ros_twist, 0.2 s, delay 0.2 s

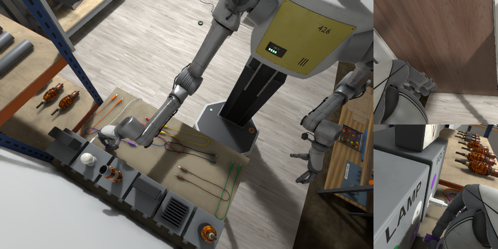R 683 -508 829, 39 -1 -92, -4 -100 0, 0, tips 18 40 122, 19 62 123, 7 49 67, -11 47 59. L 333 327 848, 12 -17 -98, -82 -58 0, 104, tips 9 10 133, 25 -112 135, 7 -113 135, -11 -113 131. Base. Camera 763 -117 1720, -38 -12 -92, -48 88 8

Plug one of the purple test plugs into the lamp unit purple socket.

right_twist: {linear: {x: 0.015, y: 0.000, z: -0.002}, angular: {x: 0.00, y: 0.00, z: 0.00}}
right_gripper: {position: 0.000}
right_thumb: {thumb_x: 0.000, thumb_y: 0.000, thumb_z: 0.000}
right_index: {index_x: 0.000, index_y: 0.000, index_z: 0.000}
right_middle: {middle_x: 0.000, middle_y: 0.000, middle_z: 0.000}
right_ring: {ring_x: 0.000, ring_y: 0.000, ring_z: 0.000}
left_twist: {linear: {x: 0.000, y: 0.000, z: 0.000}, angular: {x: 0.00, y: 0.00, z: 0.00}}
left_gripper: {position: 0.104}
left_thumb: {thumb_x: 0.000, thumb_y: 0.000, thumb_z: 0.000}
left_index: {index_x: 0.000, index_y: 0.000, index_z: 0.000}
left_middle: {middle_x: 0.000, middle_y: 0.000, middle_z: 0.000}
left_ring: {ring_x: 0.000, ring_y: 0.000, ring_z: 0.000}
cmd_vel: {linear: {x: 0.000, y: 0.000}, angular: {z: 0.00}}
